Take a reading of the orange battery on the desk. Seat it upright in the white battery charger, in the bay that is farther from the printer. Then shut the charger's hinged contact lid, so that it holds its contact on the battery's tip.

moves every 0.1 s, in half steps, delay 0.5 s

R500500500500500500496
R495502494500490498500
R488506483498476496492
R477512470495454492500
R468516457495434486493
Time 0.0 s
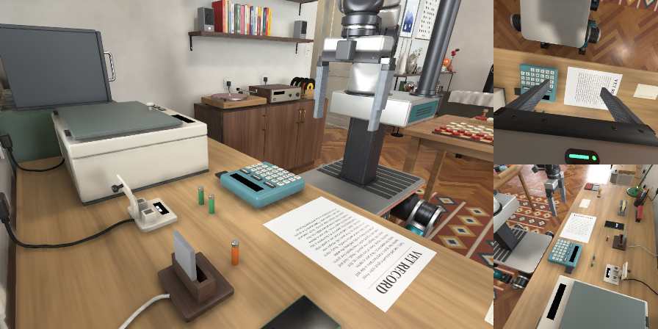C523 R555531396500600500564500423128e587402455

R461520450496422484500
R458522446498414482492
R457524448500412482500
R455522450504412483493
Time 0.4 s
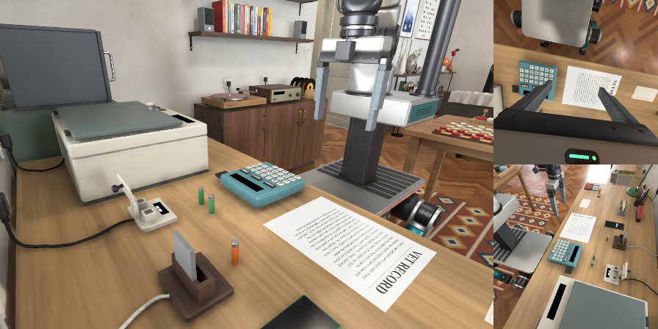C523 R554531394502600499571498430117e584403454

R453524454509412485500
R451524455513412489493
R450524457515412490500
R448524457518414494493
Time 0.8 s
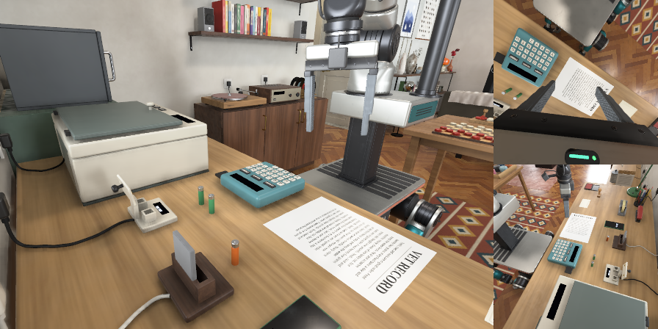C523 R547534386511599501594490468102e573410447

R446526457518414500500
R444528457517414504493
R441528456515412509500
R437528456513412511492
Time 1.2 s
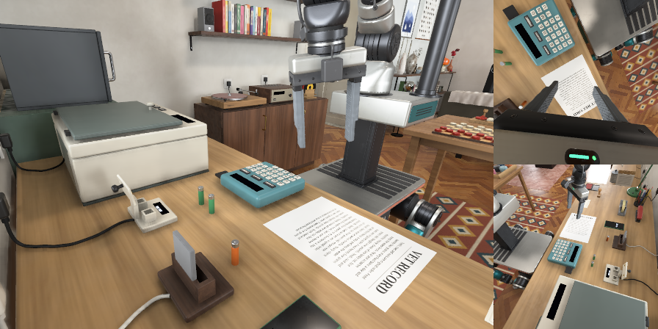C523 R540538379515598514597483515088e562423436

R437528454512414515500
R437528452508414517493
R437530452504414520500
R437530450500414518494
